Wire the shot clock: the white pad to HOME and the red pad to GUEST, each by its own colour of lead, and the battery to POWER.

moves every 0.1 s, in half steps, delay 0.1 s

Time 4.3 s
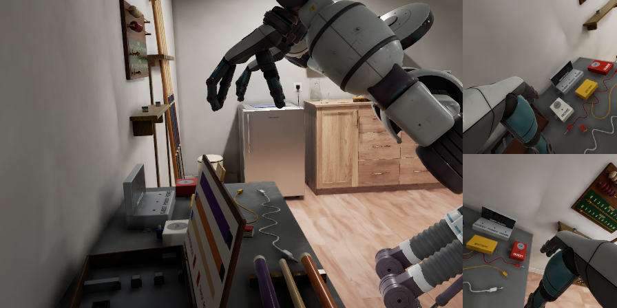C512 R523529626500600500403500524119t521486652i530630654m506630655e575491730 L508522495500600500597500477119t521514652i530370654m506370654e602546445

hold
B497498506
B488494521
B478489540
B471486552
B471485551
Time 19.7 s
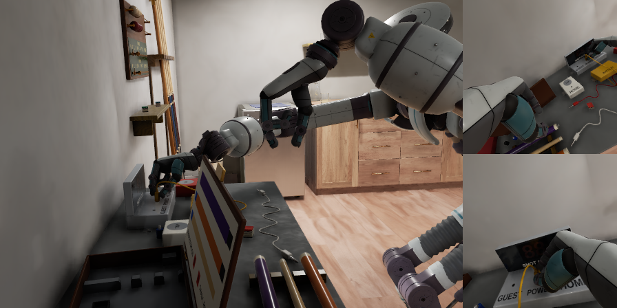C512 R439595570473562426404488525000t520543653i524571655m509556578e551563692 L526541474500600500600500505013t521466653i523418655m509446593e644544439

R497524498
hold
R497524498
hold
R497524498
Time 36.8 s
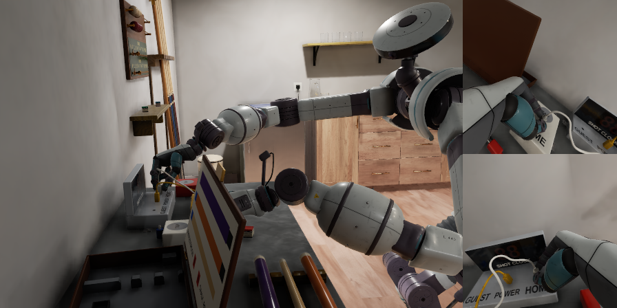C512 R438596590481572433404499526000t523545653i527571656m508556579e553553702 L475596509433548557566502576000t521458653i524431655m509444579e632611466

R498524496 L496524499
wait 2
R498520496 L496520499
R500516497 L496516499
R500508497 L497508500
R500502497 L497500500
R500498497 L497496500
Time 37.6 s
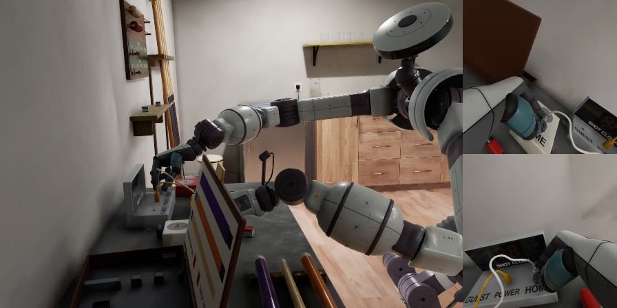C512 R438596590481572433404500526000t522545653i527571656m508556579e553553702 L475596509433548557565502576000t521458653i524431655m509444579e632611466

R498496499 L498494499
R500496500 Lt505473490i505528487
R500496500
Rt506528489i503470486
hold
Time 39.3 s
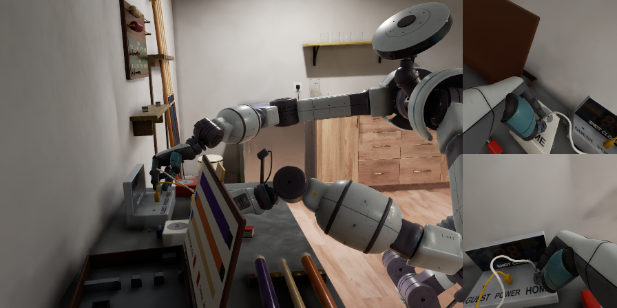C512 R438596589482572433403500526000t521544653i524572655m508556579e553552702 L474596509434549557566500575001t521459652i526431655m509444579e631610465

hold
Rt501500499i500500499 Lt501500500i500500499
Rt501499499i500501499 Lt500501500i500499500
Rt501495500i500505499m500500501 Lt501505500i500494500m500500501
Rt501491500i499510499m500498505 Lt501509500i498488499m500501507
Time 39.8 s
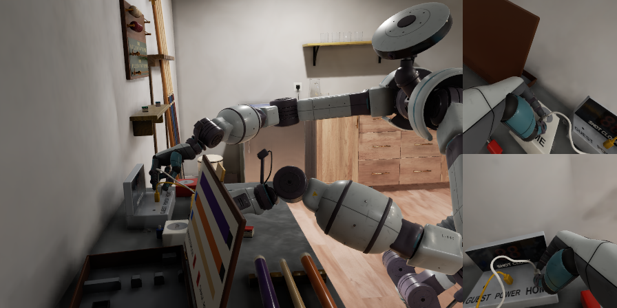C512 R438596589482572433404500526004t520541652i524574655m508556579e553552702 L474596509434549557566500575004t520461653i526428655m509444579e631610465

Rt501492501m500496507 Lt501507500i497490499m500500507
Rt500497500i499504500m500499506 L500500500t500503501i497495500m500500507
Rm500500504 Lt500499500m500500507
Rt500501500m500500503 Lt500498500m500500503
R502498501m500500503 L504496498t500498500m500500503
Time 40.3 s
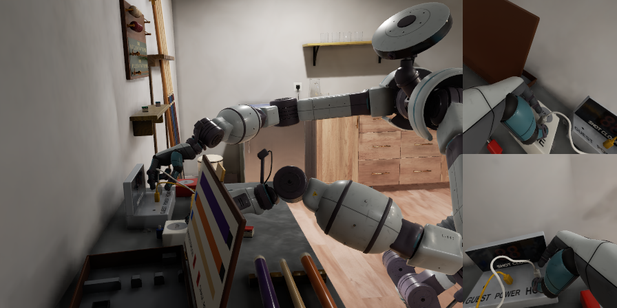C512 R438595589482572433404500526014t521534653i523583655m509554586e553552702 L474596509434549557566500575015t521468653i523418655m509445589e631610465

R502494504m500500503 L511492495499500502500m500500502
R503484510m500500503 L521484490496502502500
R504472515m500500503 L535480485491502499500m500500502
R507460522503498500500m500501503 L538476485483506493500
R515452528507496500500 L533480491474510489500
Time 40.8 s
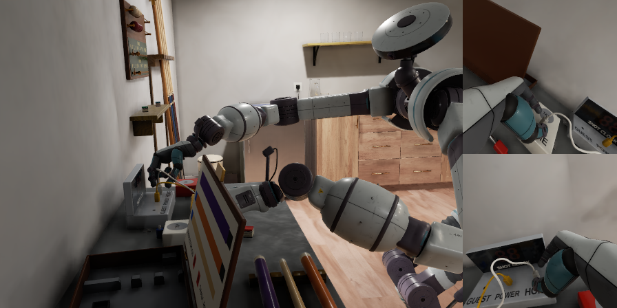C512 R439592592482572433404500526013t521534653i523583655m509553591e554550705 L480593507435552555566504575014t521466653i523418655m509445592e636605460

R523452530514494500500e506450526 L522480496466512489500
R528458529523492502500e507442525 L519484501465512488500
R531462522528490502500e504442515 L516486501465512488500
R533470518530490502500e503448509 L513488502466512486500
R533476516530490502500e504450508 L510488502466512486500
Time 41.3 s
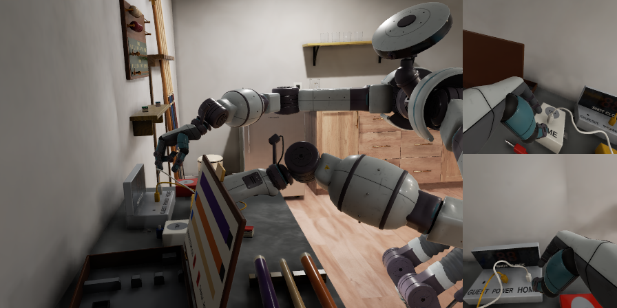C512 R445581599484582445402494520014t521534653i523582655m509554592e555537711 L486590506446573543574517565014t521466653i523418655m509445592e635586451

R535480517530490502500e504452505 L510488502465512488500
R535486520530490502500e505456506 L510488502465512488500
R535488520530490502500e505458503 L510488502465512488500
R535494520530490502500 L510488502465512488500
R536498518530490502500 L509490504465512488500
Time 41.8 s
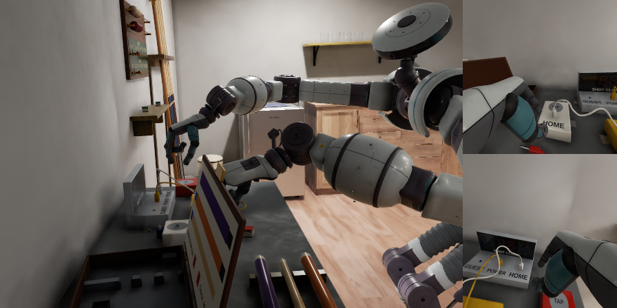C512 R454577605486594468401488509014t521534653i523582655m509554592e557526713 L489587506459588523583526550014t521466653i523418655m509445592e629575448

R536500518530490502500 L509492504466512486500
R536504518530490502500 L508492506466512486500
R536504518530490502500e506464499 L508492506465510488500
R536508518530490502500e506464499 L507492505465510488500
R537506516530490502500 L505492506465512488500
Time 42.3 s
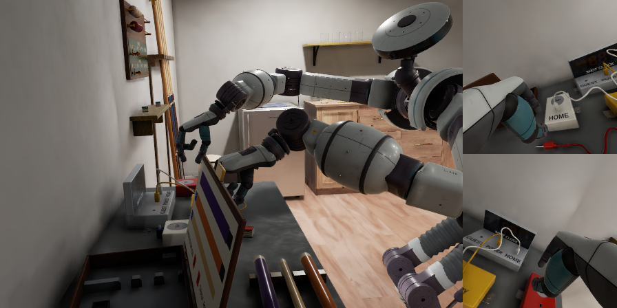C512 R464578610485599492401485496014t521534653i523582655m509554592e559518714 L492585506470595497590529533014t521466653i523418655m509445592e621573450

R538514519530490502500 L504494505465512488500
R538512519530490502500 L501494506465512488500
R538514519530490502500 L501496506466510486500
R538516519530490502500e505470493 L498496506465510488500
R538518519530490502500 L493498507465512488500
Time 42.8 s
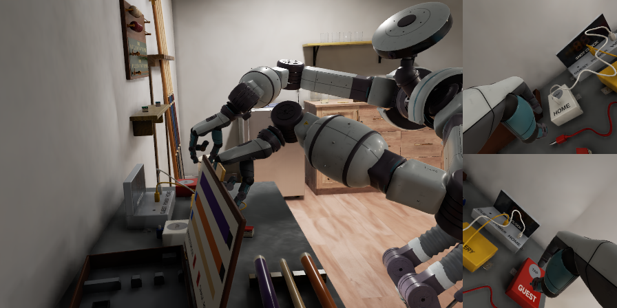C512 R473581616483597517402485484014t521534653i523582655m509554592e560512713 L493584506479593471596526515014t521466653i523418655m509445592e612574454

R538524519529490501500 L488504506465512488500
R536528518529490501500 L488508506465510488500
R535538517530490502500 L493522507465510488500
R533548516530492502500e492494477 L500534507465512488500
R526554511524492500500e491502481 L509550504469512488500
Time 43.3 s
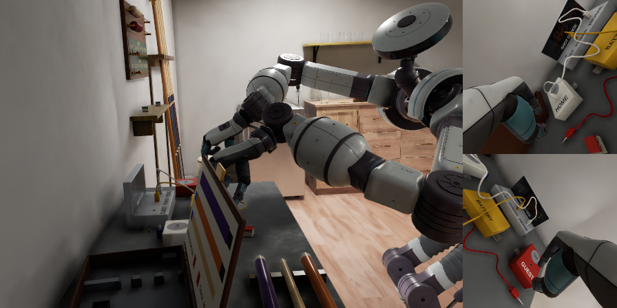C512 R483588622478589540405489471014t521534653i523582655m509554592e560509711 L491586506485582444599517498014t521466653i523418655m509445592e603576458

R519552508519494501500e490510483 L516560501471510489500
R513542506513496502500e492508487 L516556501476508493500
R508528503509498501500 L513542502483506493500
R504512501 L507520500492502497500
R503506500 L503508500
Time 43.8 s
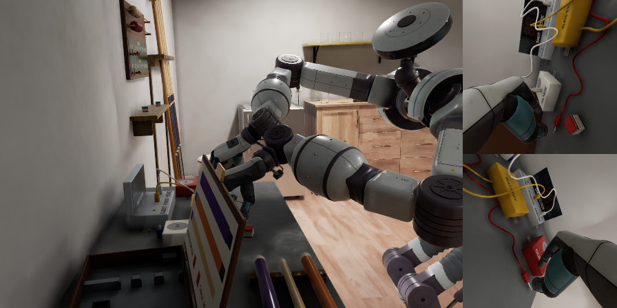C512 R486598624475583550406493466014t521534653i523582655m509554592e558511708 L494598506486570429599507488014t521466653i523418655m509445592e605578458

L500502500500500500500
hold
hold
R500504500 L500504500500496500500
R502512501501498498500 L502512501500492500500
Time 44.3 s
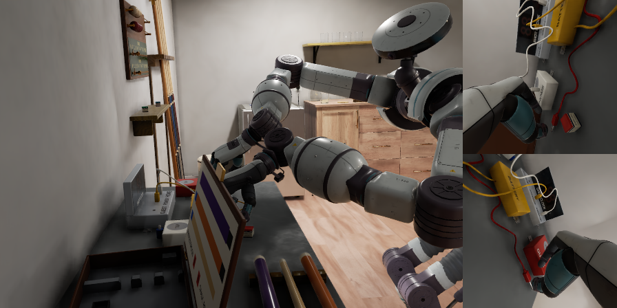C512 R487599624476583550406493466014t521534653i523582655m509554592e558511708 L495598506487569429599507489014t521466653i523418655m509445592e605579459

R503524502 L502524501500490500500
R503536502500498500500 L502538501500488500500e490514510
R503538502 L502540501500490500500
R500536503500498500500 L502532501
R497524500 L500520500
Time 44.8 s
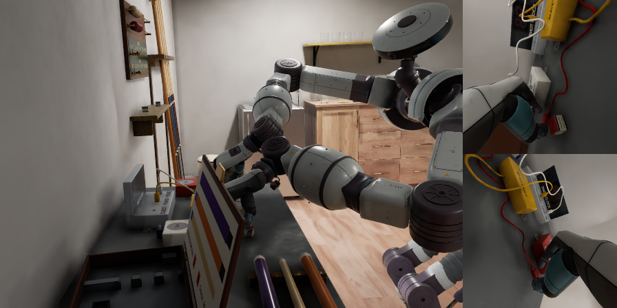C512 R487606625475583550407493465012t521534653i523580654m509554592e557516708 L495606506492569428600507497014t521466653i523418655m509445592e603582461

R497512500i499503501 L500512500
R497506500i499504501
R497506500
Rt502499501
Rt503499501i500503501
Li500501500
Rt504498501 L498504499t500497500i500503500
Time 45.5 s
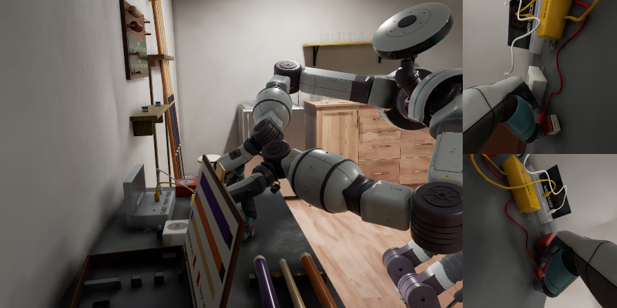C512 R488607624475583550407493464013t519535653i523582655m509554592e556517708 L496607506492569428600508496014t521466653i523419655m509445592e603583461

L498508499t501494499i501506499m500500499
Rt504498501i499503500 Lt502487497i502513496m500500496
Rt505498501 Lt503482496i503517495
Lt502502501i499496501m500500502
Lt502506502i499491503m500500503
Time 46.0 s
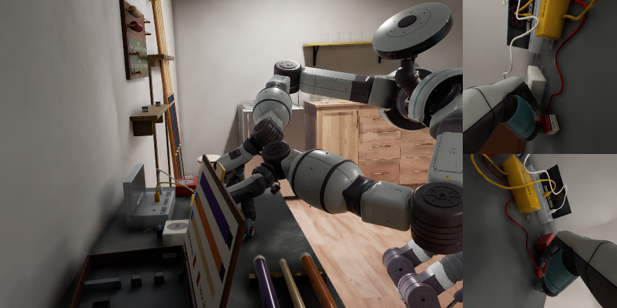C512 R488607624475583550407494464013t520535653i523582655m509554592e556517708 L496608506492569428600507496001t520458652i524428653m509445590e603583461

Lt502507502i498491502
Rt505499500i499501499 Lt502505502i499497501m500500501
Rt502504500i500496500 L498506499t501498501i500505500
Rt502505500i501495500 L498508499t502495500i501507499
Lt502494500i501508500
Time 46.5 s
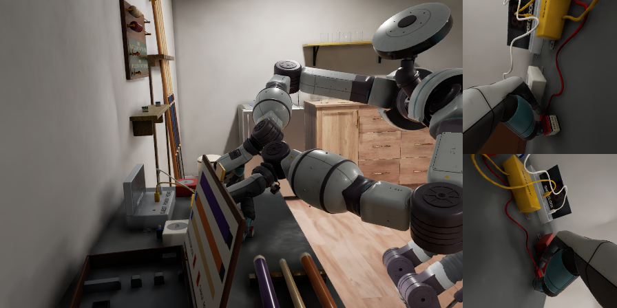C512 R488607624475583550407494464010t519536653i523579655m509554593e556517708 L496608506492569428600507496004t519460654i524424655m509446593e603583461

Rt502506500i501494500 Lt503493500i501506500
Rt502506500i500495500 Lt502494500i501506500
R497504500t502506500i500495500 L498508499t502495498i501506498
R497500500t503507500i501494500e501494498 L498504499t503490496i502512496m500500497
R500492500t503506498i501495498e503488500 L500496497t503484494i503518493m500501496
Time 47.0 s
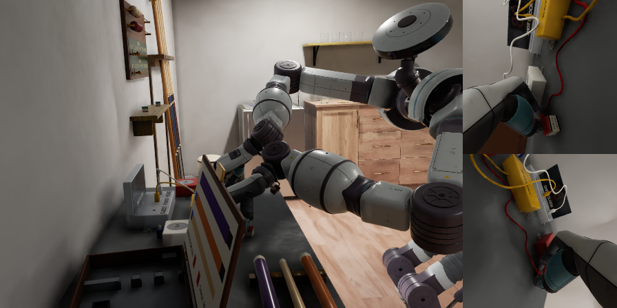C512 R488607625475583550407493464003t519541654i524573656m509554593e556516708 L495608506492569428600508496000t520456653i524426656m509445592e603583461

R503476500t503512496i502489496m500500497e504484501 L503480500t503484494i503519493
R507458500t502515494i502486494m500499496e508476506 L506460499t503486496i503515495m500500496
R526450501496500499500t502510497i501492497e514470515 L524450500504498501500t503490497i502509497m500500496
R553458505488500496500t503507498i501494498m500500496e522478535 L550456501510498500500t502492498i501508498m500500496
R576470507485502494500m500500496e527490553 L574468503516500499500m500500496
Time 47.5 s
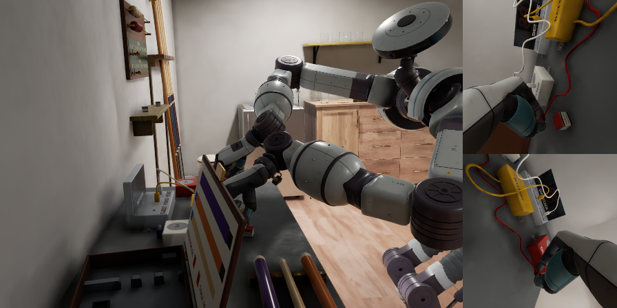C512 R493599624475585547407493465000t519542653i524572654m509554588e560511712 L500600506493572431600508497000t520456653i525428655m509446585e605579459

R588478510481502492500t503509498i501493498m500500496e530494558 L585476501520500499500t502490498i501510497m500500496
R591480510477502491500t503511497i501491497m500500496e534500563 L591482503523498499500t503488497i502512496m500500496
R585472511471502489500t503513497i501489497m500500496e543500571 L591476503527498499500t503486496i502513496m500500497
R566462510468502487500t503514496i502488496m500500496 L575462508533498499500t503484495i502514495m500499498
R543450508464500485500t503516495i502486495m500501497 L550446516538498498500t503483494i502516494m500499498
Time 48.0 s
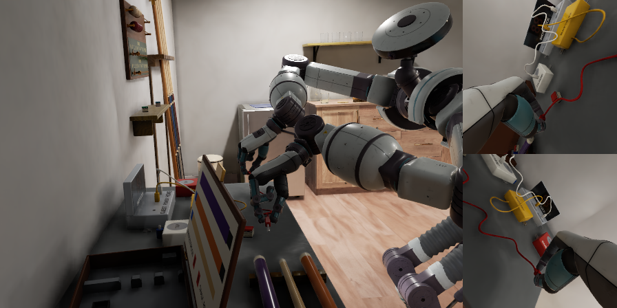C512 R514592626482594528406492467000t519542653i524571655m509554582e569510729 L522594508492585447600508499000t520456653i524428655m509446580e622566447

R517442507461500485500t504517495m500501498 L522434520540498499500t503482494i503517494m500499499
R498442506461502485500m500501498e551508567 L502430521540498499500m500499499
R485446507461502485500m500501499e546512556 L490432522541498497500t504483495
R475448504461502485500e541516550 L480436522541498497500
R462458505460502484500t505515496i502488496e533524543 L466446525542498500500
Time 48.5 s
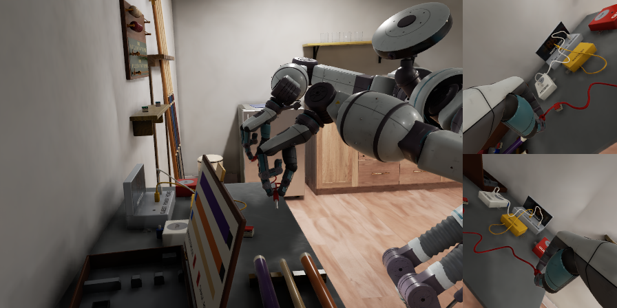C512 R515578626494600496405493471000t518543653i524571654m509556579e581513745 L523577515494598479600507503000t519456653i524428655m509444579e626557444

R449466503459502486500t505516495i502486495 L449452528540498501500t504488496i502511496
R437480503460502487500 L429468531542500500500t504486496i502513496
R426490502460502487500 L411482533540500499500t503487496i501511496e437552531
R416496502460502487500e493544503 L398490534539498500500t503489497i501510497
R411498501460502487500e488544496 L395494534539498500500t503488496i501512496
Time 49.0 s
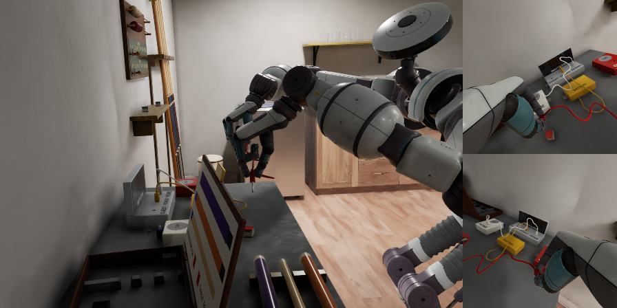C512 R499572625506592462404496474000t518543653i524571654m509556579e584522750 L504569525495599515600504506000t520456653i524428655m509444579e613567451

R414500501460502487500e482548490 L395494534540498501500t503486496i502514496
R414502501459502489500 L395496534539498503500t504484495i503515495
R414510501461502490500 L395498534539498503500t504483495i503517494
R412516500462502488500 L397498535538498502500
R421530498464502489500 L403502534536498501500
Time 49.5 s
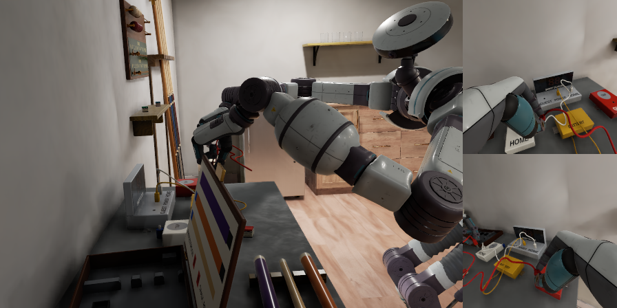C512 R478572624515574434403498476000t518543653i524571654m509556579e578538745 L478567535495588548600502508000t519456653i525429655m509444579e595579465

R433546497468502490500e478584472 L412506531533496501500
R450556499474502492500e486574478 L427512527529496503500
R467554499482502495500 L444518524525498503500
R481544499488502496500 L460516519518498503500
R490530498491502499500t505512497i501491497m500500499 L475512512510498502500
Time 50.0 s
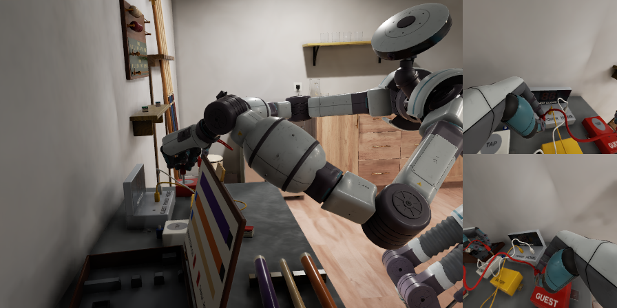C512 R466584623519558421403501477000t518543653i524571654m509556579e574556739 L460570543494574567600500510000t519456653i525429655m509444579e585588477

R494516498t505507498i501495499 L488506506506498502500t504484495i502514495
R498506499 Lt504489497i501509497
Lt504492498i501507498
hold
hold
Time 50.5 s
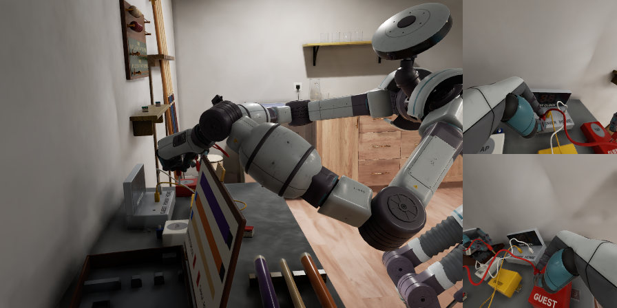C512 R465586623519556419403500477001t521542653i524572655m509556578e574558739 L459570544493572569599500510000t521457653i524428655m509444579e584589478

Lt502491498
hold
hold
hold
hold
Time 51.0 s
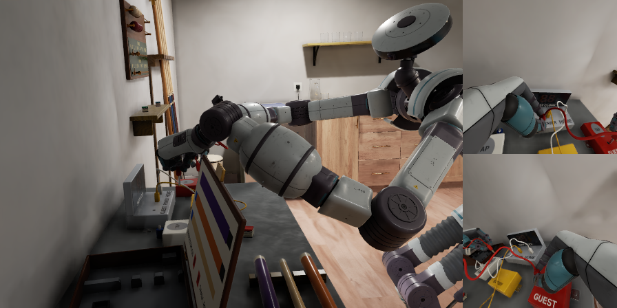C512 R465586623519556419403500477001t521542653i524572655m509556578e574558739 L459570544493572569599500511000t520457653i524428655m509444579e584589478

R502502501499500502500 L491502499500498500500
R500502503498500503500 L477502498500494500500
R501504506497500508500 L457504499500490500500
R503506507495500511500t502507498 L441508498500484500500
R504512508494500513500 L433520497500480500500i501509497
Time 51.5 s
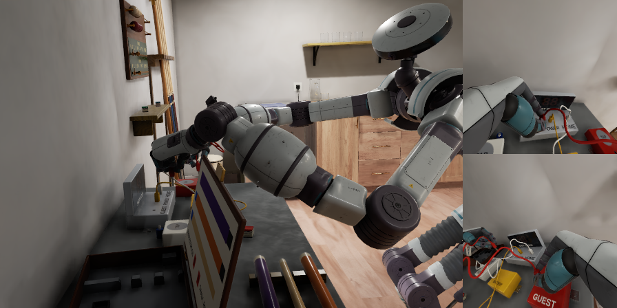C512 R465586624516555418403495478002t521542653i524572655m509556578e575561740 L451571543488572569599500517000t520457653i524427655m509444579e580589482

R503514507494500513500 L438534498499478502500t502489497i501511497
R501514506 L455542498499480502500t503487496i502512496
R502512501 L474546499499482502500t503485495i502514495
R500508500 L488544499500486500500t503484495i502515495e512516501
R500506500 L494538501500488500500t502489497i501510497
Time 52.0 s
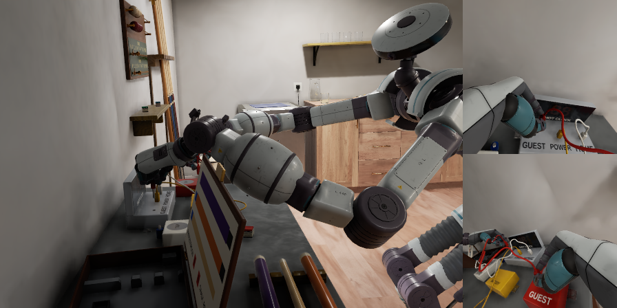C512 R466590625513554417403489478002t521542653i524572655m509556578e577566741 L440582543478572566595500532000t520456653i524428655m509444579e578592486

R500504500 L496526499t502492498i501508498
L496518502499496502500
R500502500 L497508500t503492498
L500504500500498500500
hold
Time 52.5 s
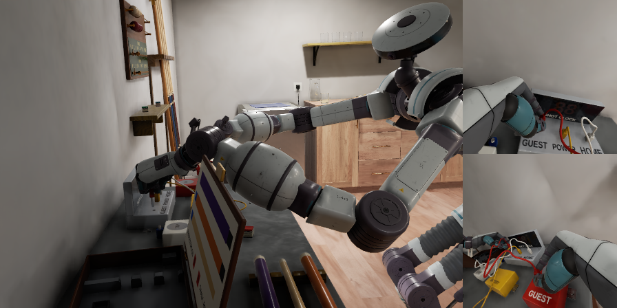C512 R466590625513554417403489478002t521542653i524572655m509556578e577567740 L439586543475572565593500536000t520457653i524427656m509444579e579594486

Rt501507498
hold
hold
hold
hold
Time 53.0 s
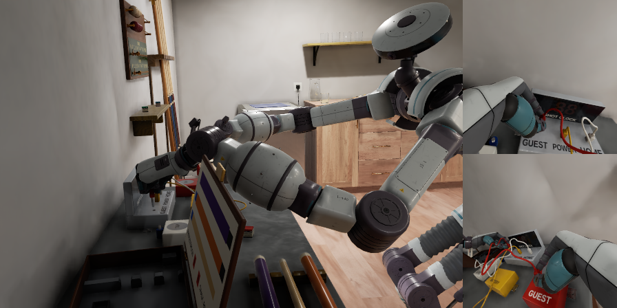C512 R466590625513554417403489478002t520542653i524572655m509556578e577567740 L439586543475572565593500536000t520457653i524427656m509444579e579594486

hold
L501502498
L502506497
L503512495
L503514495
L502516497
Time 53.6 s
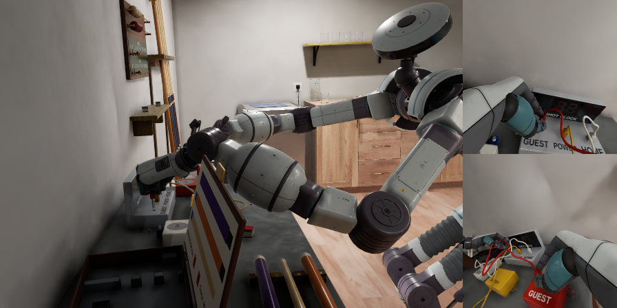C512 R466590625513554417403489478002t520542653i524572655m509556578e577567740 L440587542475572565593500536000t520457653i524427656m509444579e581595486

L501514498
L500512500
hold
hold
L500502500
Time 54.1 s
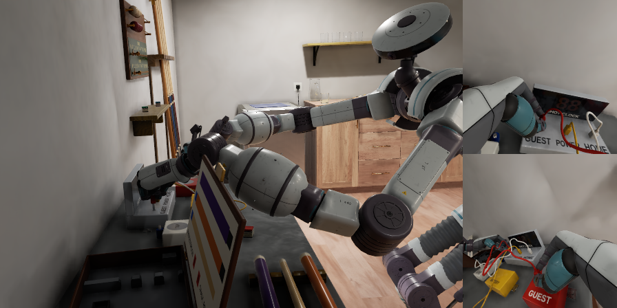C512 R466590625513554417403489478002t520542653i524572655m509556578e577567740 L440590542475572565593500536000t520457653i524428656m509444579e581596486

hold
Lt501492497
Rt501509498i501491497m500500501 Lt501490497i502510497
R500502500t502512497i502488496 Lt502486496i503514495
R503504500t502513496i502487495 L501504498i502514495
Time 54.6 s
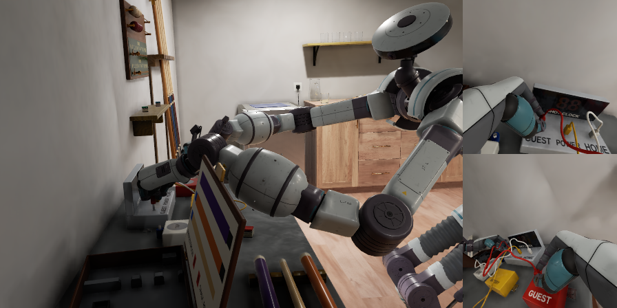C512 R466590625513554417403489478001t520542653i524572655m509556578e577567740 L440590542475572565593500536000t520457653i524428655m509444579e581596486

R504510501t502514496 L501512498t503485496
R506516499 L501518498
R503524500 L500524500t503483495i503515495
R501530498t502516495i502485495 L499526502t503481494i503518494
R500532497t503518494i503482493 L497526500t503478493i503521492
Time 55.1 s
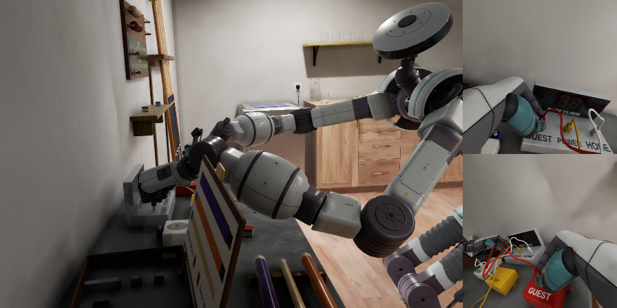C512 R467593625513554417403488478000t520543653i525572654m509556579e578569740 L441593542475572565593501536000t520456653i525428655m509444579e583597486

R500528497t503521493i504478492e501506498 L497526500t503476491i504524490
R500530497t502523492i504475490 L497528500t503473490i505527489
R500530497t502525491i504472488 L497526500t504471488i505529487
R501530496t502526490i504471487 L497524500i503530487
R501528498 L497524500
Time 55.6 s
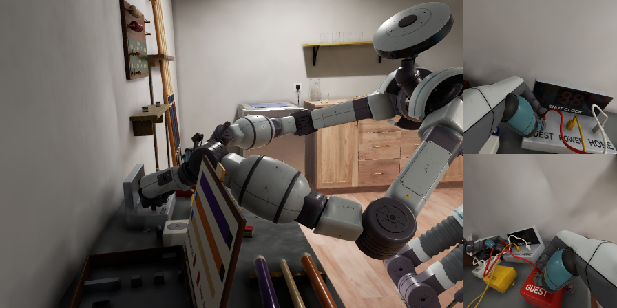C512 R466596625512553416403488478000t521544653i524572655m509556579e578570740 L440596542474572565593501536000t521455653i525428655m509444579e583599486

L497526500
R500524497
Rt504527489i505472488
hold
hold
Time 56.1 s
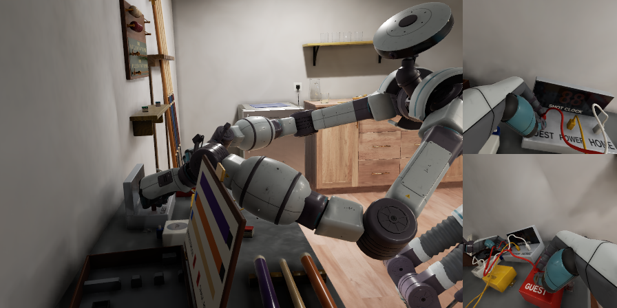C512 R467596625512553416403488478000t522545652i526572655m509556579e578571740 L441596541474571565593501536000t522454653i526428656m509444579e583599486

R501522496
hold
R501518496 L496522502
R501514496 L496516502
R501508496 L497508500
R500500497 L497502500
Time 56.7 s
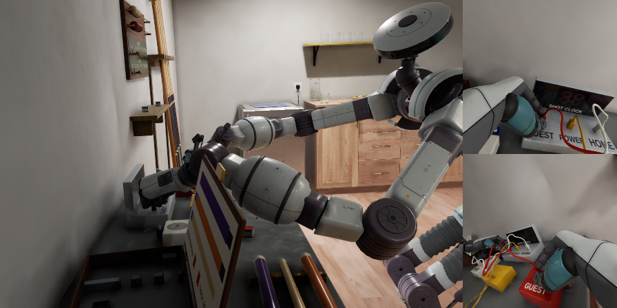C512 R467597625512554416403488478000t523545652i527572655m509556579e578571740 L441596541474572565593501536000t522455653i526428656m509444579e583599486

R500496497 L497498500
R501496498 L500496500
R501496498 L500496500
hold
hold
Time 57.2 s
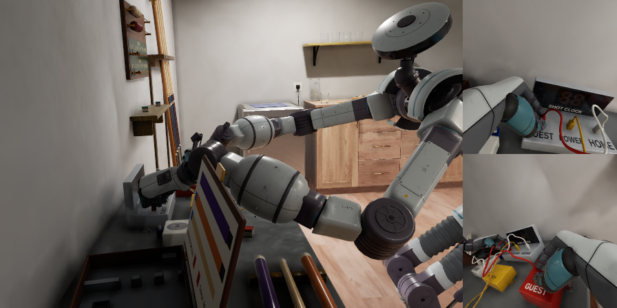C512 R466596625513554417403489478000t521545652i527572655m509556579e578570740 L440595542475572565593500536000t520455653i526428656m509444579e583598486

Rt503520493i501478491 Lt504478492i502523491
Rt501507498i500492498 Lt501493498i500508498
Rt501500500i501500500 Lt500501500i501500500
Rt501500500i501501500 Li501500500
Rt501500500i501501500 Lt501500500i501500500
Rt501500500 Lt501500500i500499500
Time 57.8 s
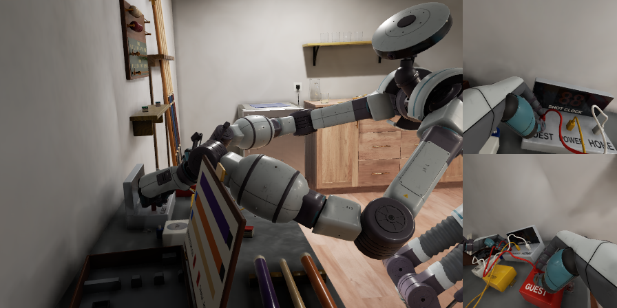C512 R467596625513554417403489478002t520543653i526575655m509556579e578570740 L440595542475572565593500536002t519457653i526426656m509444579e583598486

Rt501498500i501502500 Lt501502499i500497499
R500500500t501493499i499506499m500499504 Lt502506500i499494499m500501504
Rt501491500i498508499m500500507 L500500500t502510500i498492499m500500507
Rt500493500i497505499m500500507 Lt501507500m500500507
Rt500497501i498502500m500500507 Li498497500m500500508
Rm500499506 Li499500500m500501506
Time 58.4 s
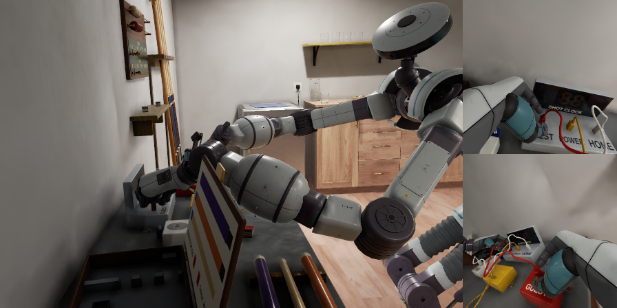C512 R467596625513554417403489478014t521534653i524582654m509555586e578570740 L440595541475572565593500536014t521466653i524418655m509445586e583598486

Rm500499505 L500500500m500501506
R499496504m500500503 L502494497m500500502
R498488510m500500502 L503486492m500500502
R497474522 L507472483
R499464529 L512458476
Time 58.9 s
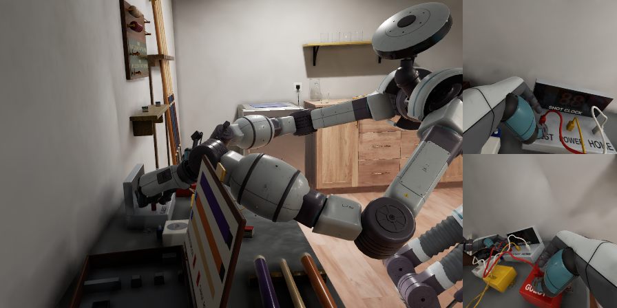C512 R466594626513554417403489478014t521534653i523582655m509554592e579569741 L441593541475572565593500536014t521466653i523418655m509446592e583597485

R514448536e517468529 L524442473e509472470
R531436536e526460540 L540434474
R552428534e538454551 L560428476
R567430527e545456554 L571428482
R568436521e545456551 L571434486
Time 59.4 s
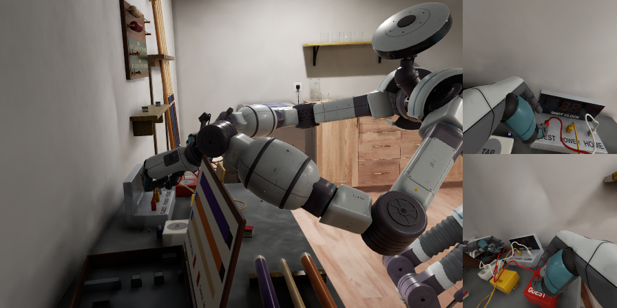C512 R473580635512554417403489478014t521534653i523582655m509554593e587559752 L450578534474572565593501536014t521466653i523418655m509446593e589591475

R559444517 L562444487
R541462511 L545462492
R524476507 L528476495
R510490502 L511490498
hold
